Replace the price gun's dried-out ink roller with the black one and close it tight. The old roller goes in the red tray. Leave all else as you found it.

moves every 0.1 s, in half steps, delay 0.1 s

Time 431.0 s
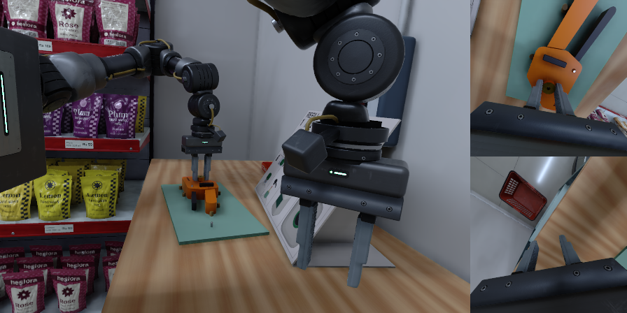C512 R533546318500600500414500551042e484464281 L483560451500600500407500464024e440470488

L500500500500618500500e501492496
L500500500500616500500
L500500500500616500500
L500500500500608500510
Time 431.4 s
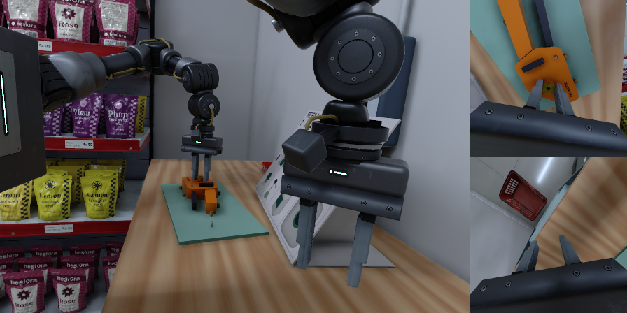C512 R533545318500600500414500551042e484464281 L483560451500600500409500542024e440469488

L500500500500572500500
L500500500500522500500
L500500500500460500500e501494498
L500500500500414500500
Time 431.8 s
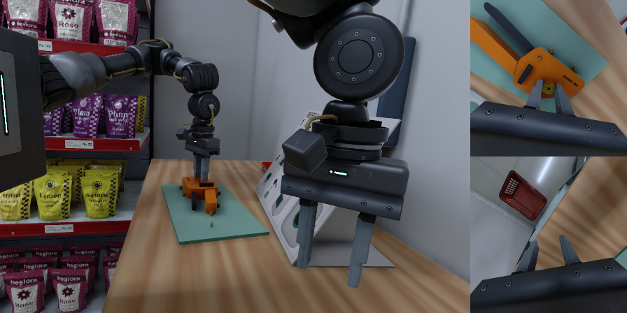C512 R533545318500600500414500551042e484464281 L483560451500600500431500572024e440469488

L500500500500390500500
L500500500500386500500
L498500499500384500500e500502500
L498500499500384500500
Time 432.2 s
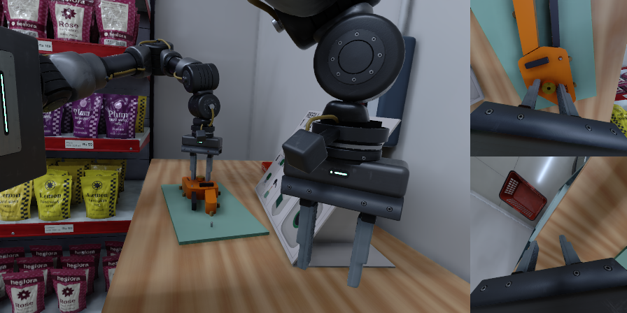C512 R533546318500600500414500551042e484464281 L483560451500600500400500508034e440470488

L501498498500384500500
L500498500500384500500
L500500500500384500500e500502500
L500500500500384500500
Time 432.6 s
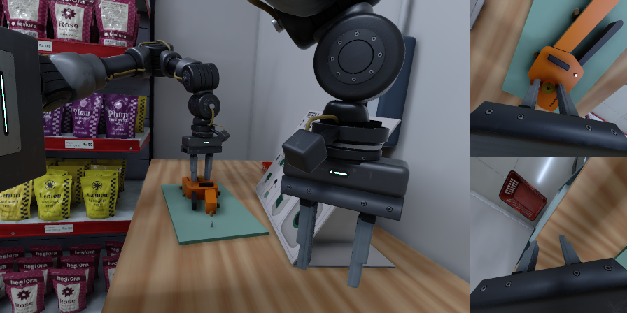C512 R533546318500600500414500551042e484464281 L483560451500600500425500434034e440471489

L500500500502384501500
L498500499502384501500e502504501
L500500500500386500500
L500500500501386498500
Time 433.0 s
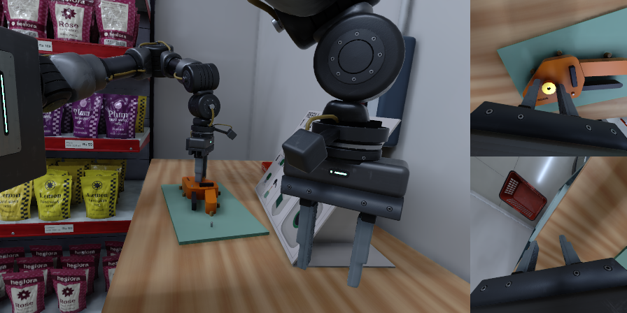C512 R533545318500600500414500551042e484464281 L483560451499600500494500400034e440471489

L500500500500384500500e500500500
L499498498500384500500
L501498498500384500500
L500500500500384500500
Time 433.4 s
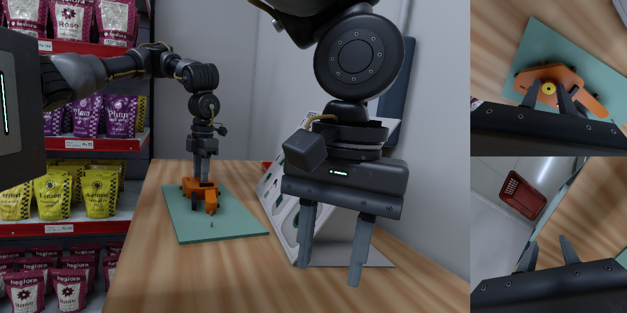C512 R533545318500600500414500551042e484464281 L483560450500600500573500432034e440472489

L499500502502384501500e502502501
L500500500502384501500
L501500498500384500500
L501500498500386500500e497502503
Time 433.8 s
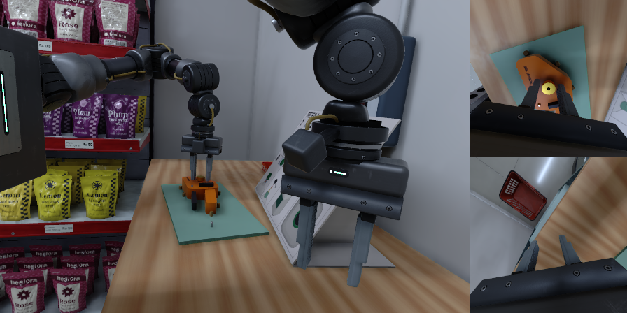C512 R533545318500600500414500551042e484464281 L483560451500600500600500494034e440473489

L498500499500384500500
L500498500500384500500
L498500499500386500500e500500500
L500500500500384500500
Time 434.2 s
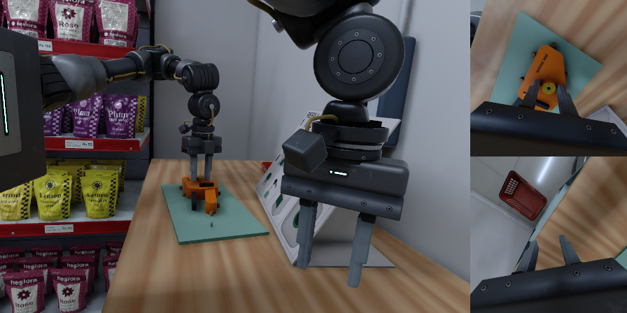C512 R533545318500600500414500551042e484464281 L483560451500600500568500574034e440474490

L500500500500384500500
L500500500500384500500
L500500500500384500500e500500500
L500500500500390500487
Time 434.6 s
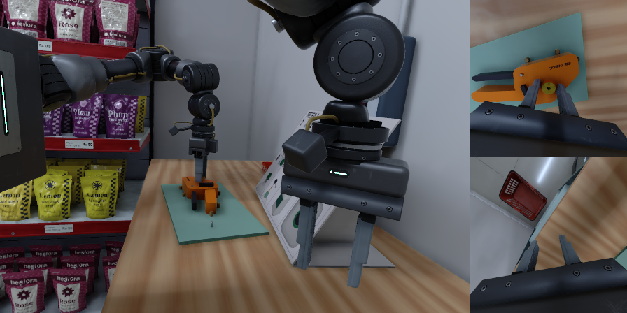C512 R533545318500600500414500551042e484464281 L483560451500600500495500600034e440475490

L500498500500428500500
L498498499500466500500
hold
hold
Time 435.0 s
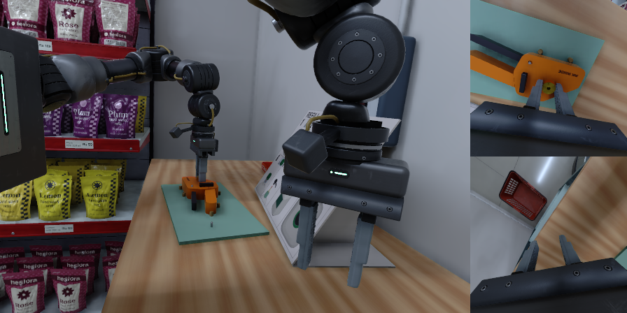C512 R533546318500600500414500551042e484464281 L483560451500600500463500593024e440475490

L500500500500500500496
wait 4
L500500500500544500500
L500500500500588500500
L500500500500614500500e501492496
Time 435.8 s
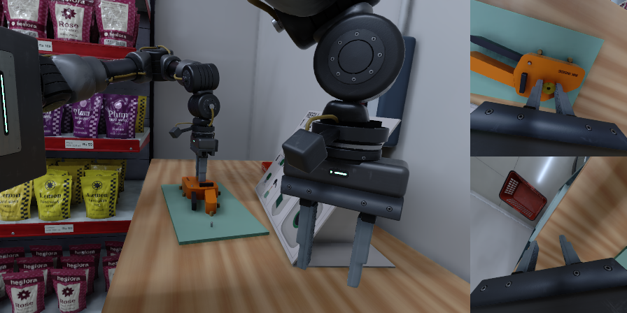C512 R533545318500600500414500551042e484464281 L483560451500600500480500598024e440475490

L500500500500616500500
L500500500500616500500
L500500500500616500500
L500500500500616500500e501494498
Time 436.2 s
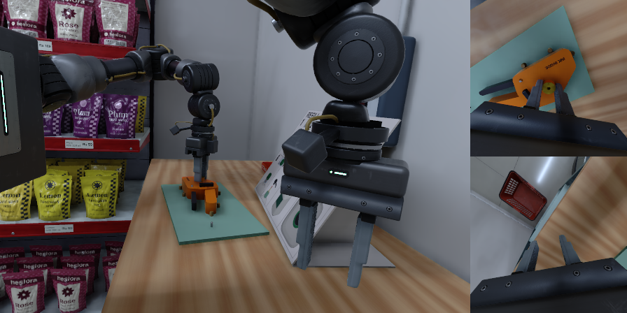C512 R533545318500600500414500551042e484464281 L483560451500600500546500589024e440474490

L500500500500616500500
L500500500500618500500
L500500500500616500500e498494499
L500500500500616500500
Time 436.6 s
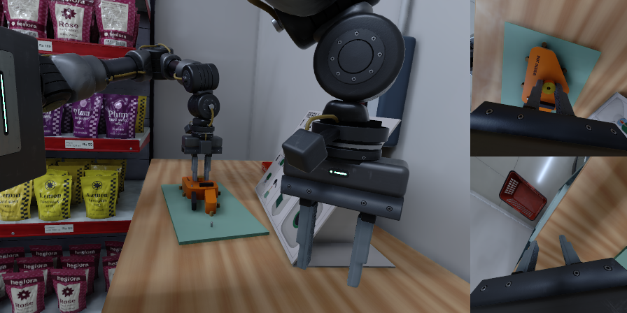C512 R533545318500600500414500551042e484464281 L483560451500600500596500529024e440473490

L500500500500616500500
L500500500500616500500e501496498
L500500500500616500500
L500500500500616500500
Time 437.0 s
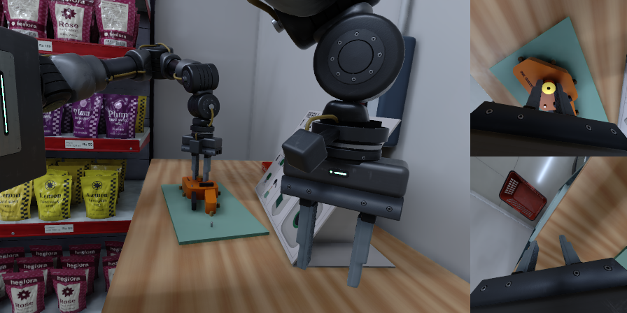C512 R533545318500600500414500551042e484464281 L483560451500600500583500444024e440472489

L500500500500618500500e501494496
L500500500500616500500
L500500500500616500500
L500500500500616500500e501494496
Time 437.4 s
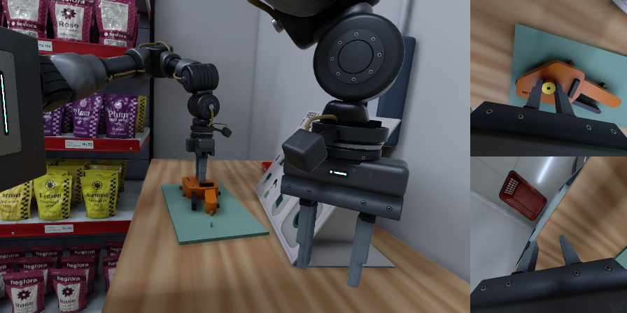C512 R533545318500600500414500551042e484464281 L483561451500600500527500404024e440471489

L501500498500616500500
L501500498500616500500
L501500498500616500500
L500500500500616500500e501494496
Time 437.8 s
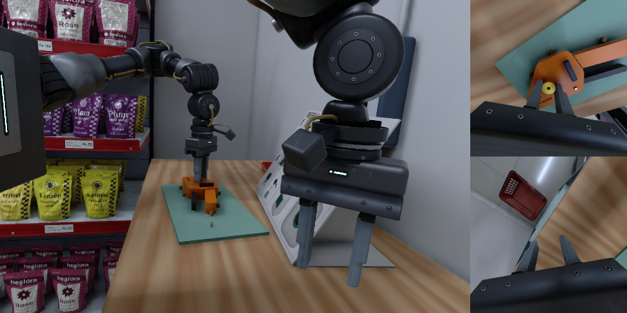C512 R532545318500600500414500551042e484464281 L483561451500600500451500413024e440471489

L500500500500616500500
L500500500500616500500
L500500500500616500500e501494496
L498500499500618500500
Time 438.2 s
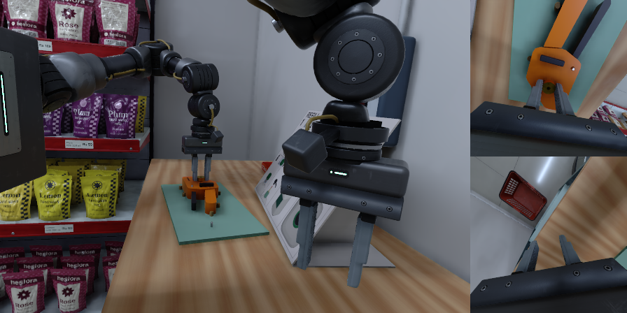C512 R533546318500600500414500551042e484464281 L483561451500600500401500483024e440470488

L498500499500616500500
L498500499500616500500
L500500500500608500510e501490496
L500500500500570500509
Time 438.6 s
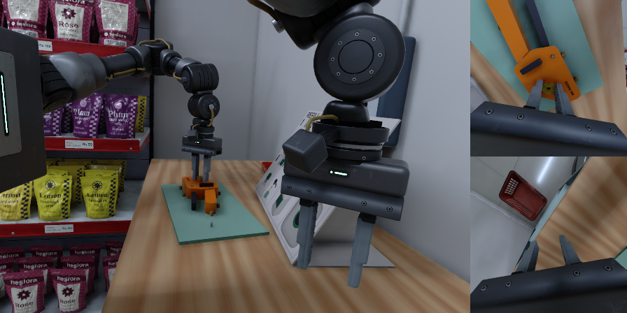C512 R533546318500600500414500551042e484464281 L483561451500600500419500559024e440469488

L500500500500522500500
L500500500500460500500
L500500500500414500500
L500498500500390500500
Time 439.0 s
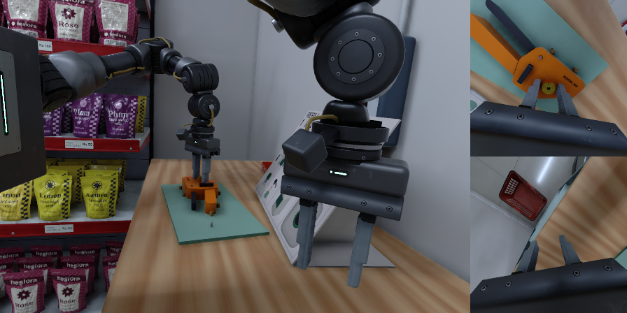C512 R533545318500600500414500551042e484464281 L483561451500600500426500567033e440468488

L500498500500386500500e500502500
L498500499500384500500
L500500500500384500500
L500500500500384500500
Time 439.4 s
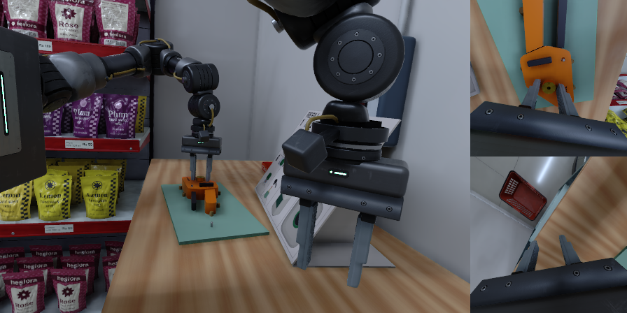C512 R533546318500600500414500551042e484464281 L483561451500600500400500498033e440469488

L500500500500384500500e502502499
L498500499502384501500
L501498498502384501500
L501500498500384500500e499504502
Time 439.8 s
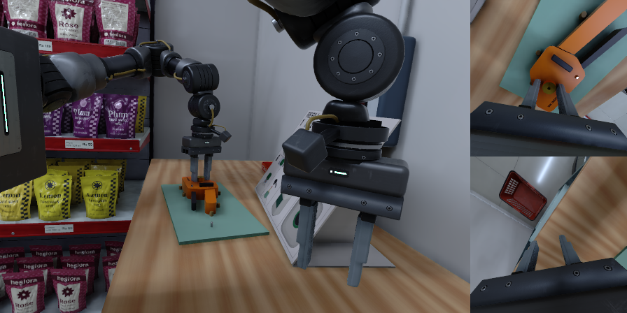C512 R533545318500600500414500551042e484464281 L483561451500600500431500428033e440470488

L500500500501384498500
L498500501500384500500
L498498499500384500500e500502500
L500500500500384500500
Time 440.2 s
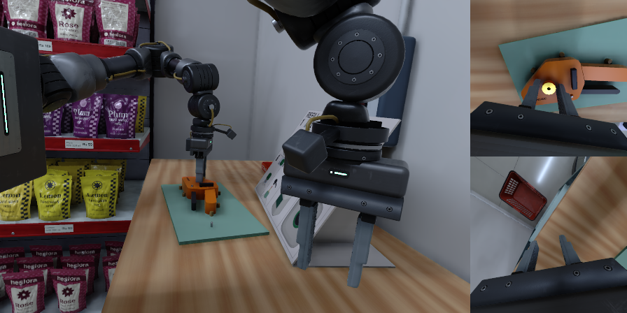C512 R533546318500600500414500551042e484464281 L483561451500600500503500400033e440472489

L501500498500386500500
L500500500500384500500e502504499
L500500500500384500500
L500498500502384501500
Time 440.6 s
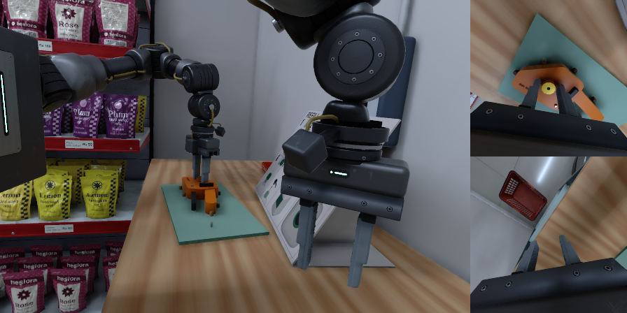C512 R533545318500600500414500551042e484464281 L483561451500600500573500432033e440472489

L500500500502384501500e502502501
L500500500500384500500
L500500500500384500500
L498500499500384500500e500502500
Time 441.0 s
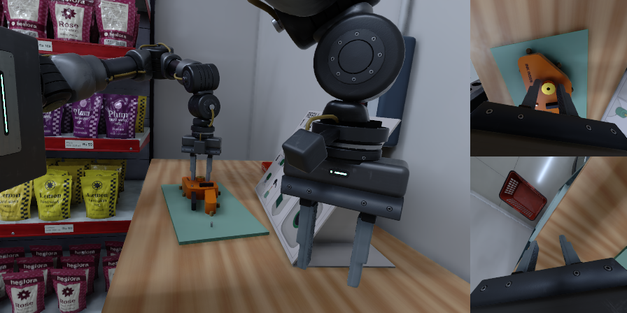C512 R533546318500600500414500551042e484464281 L483561451500600500599500514033e440473490

L500500500500384500500
L501498498501384498500
L500500500500384500500e500502500
L500500500500386500500
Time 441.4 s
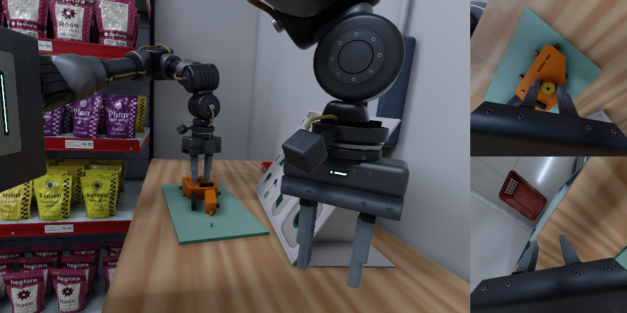C512 R533546318500600500414500551042e484464281 L483561451500600500567500574033e440474490

L500500500500386500500
L498498499500384500500
L498500499500392500488e500500500
L500500500500426500500
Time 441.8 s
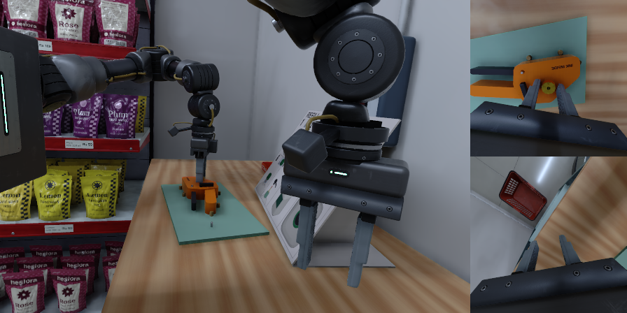C512 R533545318500600500414500551042e484464281 L483560451500600500485500599033e440475490

L500500500500468500500
L500500500500492500500
hold
hold
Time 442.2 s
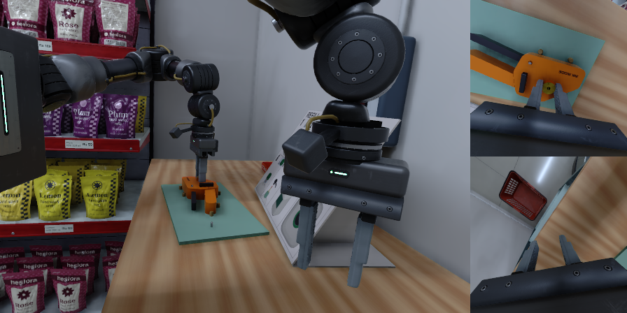C512 R533546318500600500414500551042e484464281 L483561451500600500463500593023e440474490

hold
hold
L500500500500544500500
L500500500500588500500
L500500500500614500500e501496498
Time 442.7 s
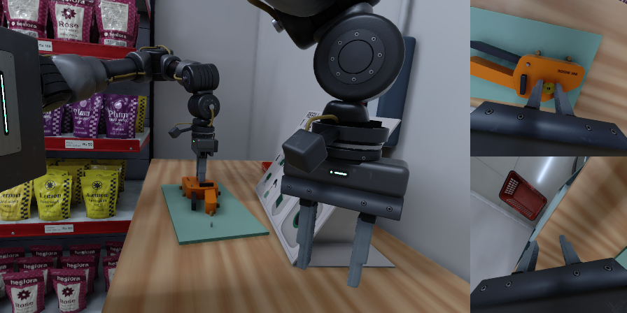C512 R533546318500600500414500551042e484464281 L483561451500600500480500598023e440474490

L500500500500616500500
L500500500500618500500
L500500500500616500500e501494498
L500500500500616500500
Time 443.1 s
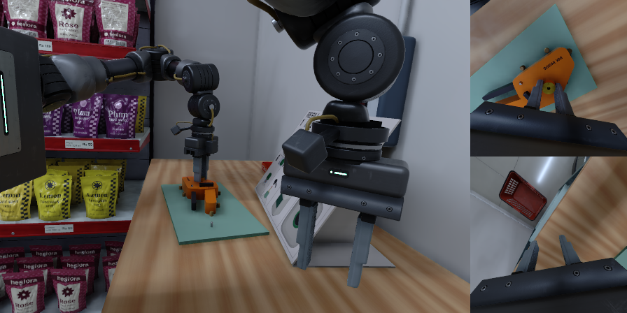C512 R533545318500600500414500551042e484464281 L483561451500600500563500578023e440474490

L500500500500616500500
L500500500500618500500
L500500500500618500500e501492496
L500500500500616500500
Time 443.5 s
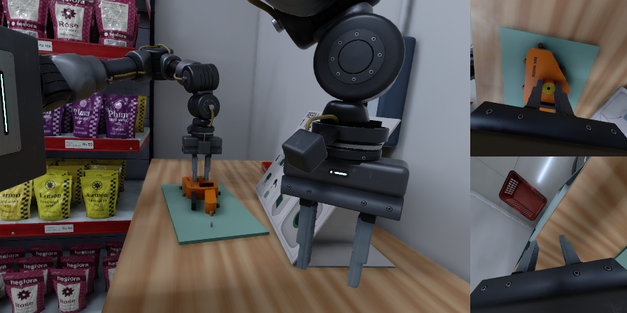C512 R533545318500600500414500551042e484464281 L483561451500600500600500509023e440473490

L500500500500616500500
L500500500500616500500
L500500500500616500500e501494496
L500500500500616500500
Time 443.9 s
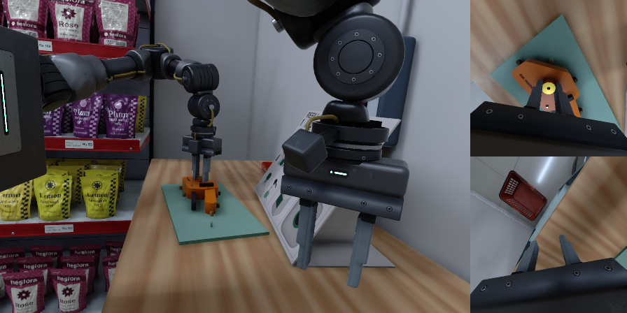C512 R533546318500600500414500551042e484464281 L483561451500600500583500444023e440473489

L500500500500618500500
L500500500500616500500e501494496
L500500500500616500500
L500500500500616500500
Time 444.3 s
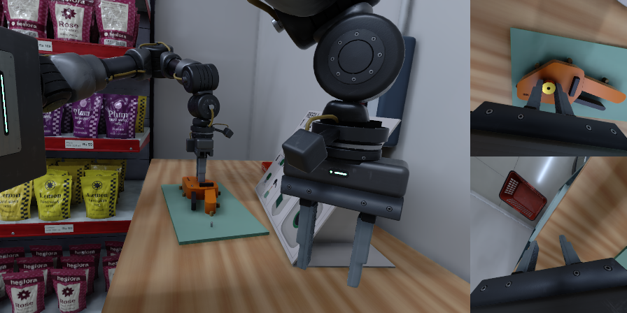C512 R533545318500600500414500551042e484464281 L483561451500600500508500400023e440471489

L500500500500616500500e501494498
L500500500500616500500
L500500500500616500500
L500500500500616500500
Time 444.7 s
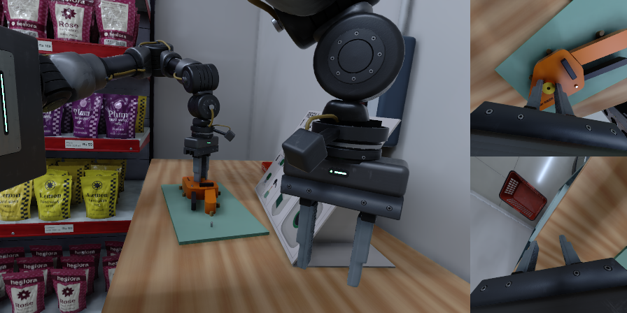C512 R533545318500600500414500551042e484464281 L483561451500600500442500418023e440471489

L498500499500616500500e502492494
L498500499500616500500
L498500499500616500500
L501500498500614500500
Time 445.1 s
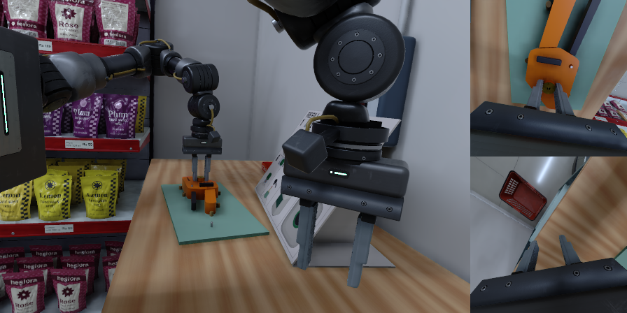C512 R533546318500600500414500551042e484464281 L483561451500600500400500494023e440470488

L501500498500616500500e504492495
L501500498500616500500
L500500500500610500510
L500500500500570500500
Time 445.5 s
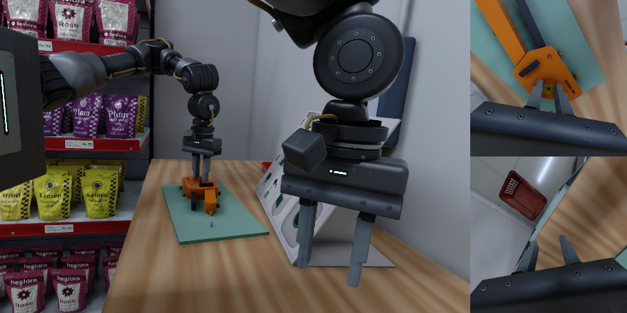C512 R533545318500600500414500551042e484464281 L483561451500600500419500558023e440469488

L500500500500522500500
L500500500500460500500
L498498499500414500500e501498498
L498500499500390500500
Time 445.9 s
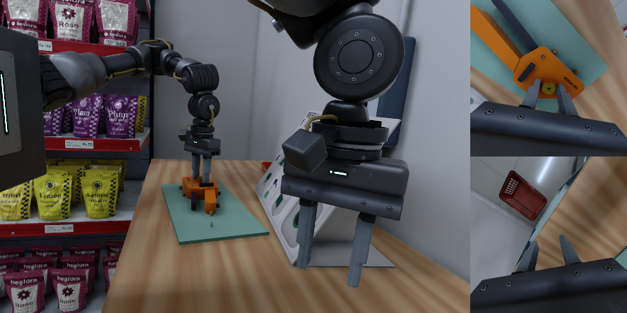C512 R533545318500600500414500551042e484464281 L483561451500600500421500561033e440469488

L500500500500386500500
L500500500500384500500
L500500500500384500500e500502500
L500500500500384500500
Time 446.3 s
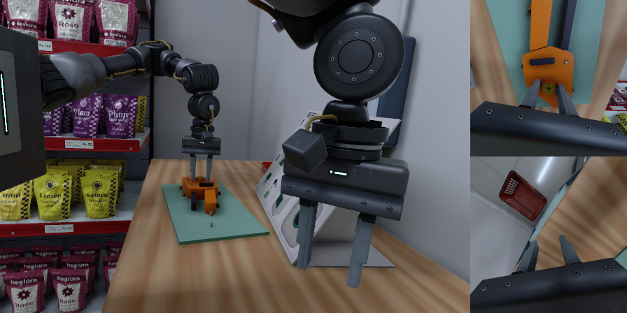C512 R533545318500600500414500551042e484464281 L483561451500600500401500488033e440470488

L500498500500384500500
L500498500500384500500e500502500
L500500500500386500500
L500500500500386500500
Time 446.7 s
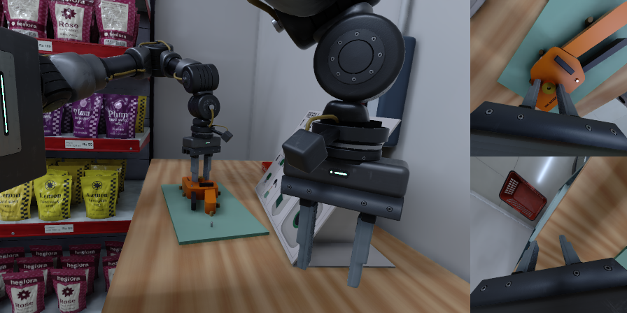C512 R533545318500600500414500551042e484464281 L483561451500600500447500415033e440471489

L498500499500384500500
L500500500502384501500e502500501
L501500498502384501500
L501498498500384500500
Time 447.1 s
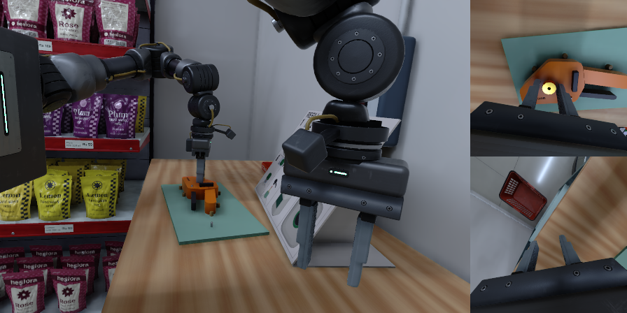C512 R533545318500600500414500551042e484464281 L483561451500600500513500401033e440472489

L498500499500384500500e497504503
L500500500500384500500
L500500500500386500500
L500498500500384500500e500502500
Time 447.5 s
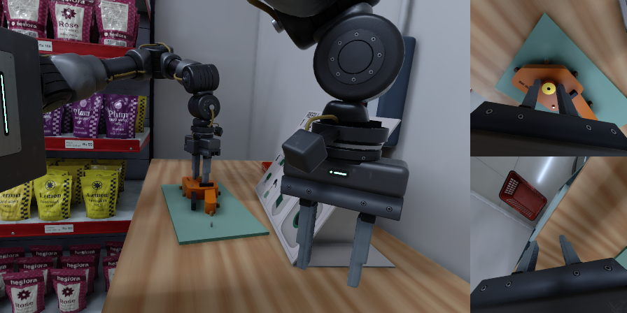C512 R532545318500600500414500551042e484464281 L483561451500600500580500439033e440472489

L498500499502384501500
L500500500502384501500
L500500500500386500500e500502500
L500500500500384500500
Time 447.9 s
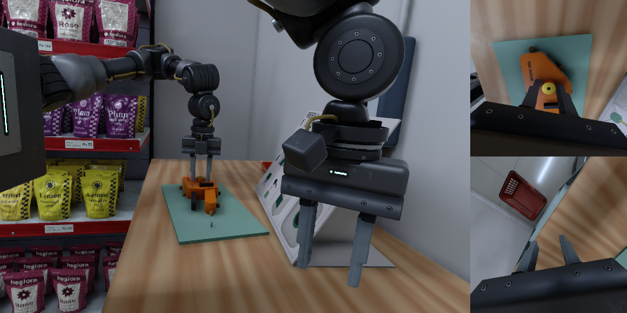C512 R533545318500600500414500551042e484464281 L483561451500600500599500514033e441473489

L500500500500384500500
L499500498500384500500
L500500500501384498500e500500500
L500498500500384500500
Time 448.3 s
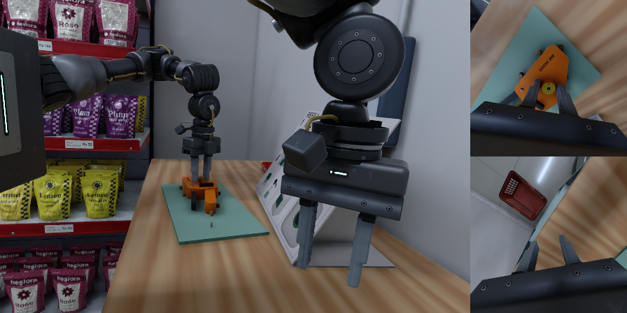C512 R533545318500600500414500551042e484464281 L483561450500600500560500580033e440474490

L500498500500384500500
L500500500500386500500
L500500500500392500486e500502500
L500500500500426500500
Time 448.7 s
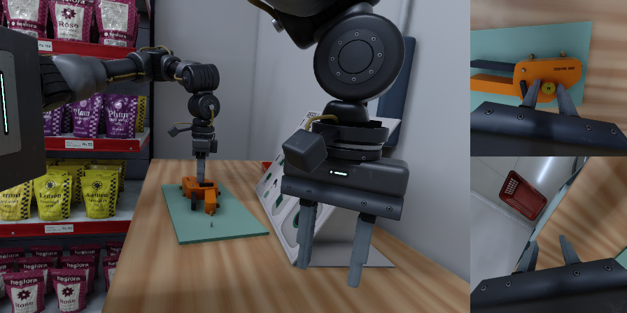C512 R533546318500600500414500551042e484464281 L483561451500600500486500599033e440475490

L500498500500466500500
L498500499
hold
hold
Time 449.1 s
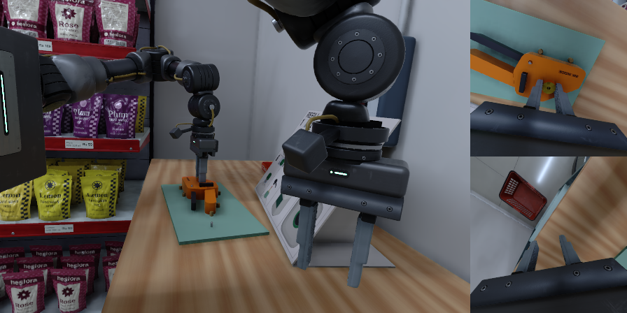C512 R533545318500600500414500551042e484464281 L483561451500600500463500593024e440475490

L498500499500500500494
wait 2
L500502500500546500500
L500502500500590500500
L500504500500616500500e503498497
L500506500500620500500
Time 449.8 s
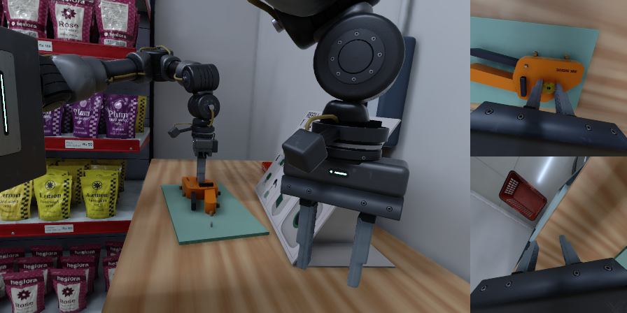C512 R533545318500600500414500551042e484464281 L483561451500600500499500600024e440475490

L500506500500620500500e501494498
L500506500500620500500
L500506500500620500500
L499506502500620500500e501496498
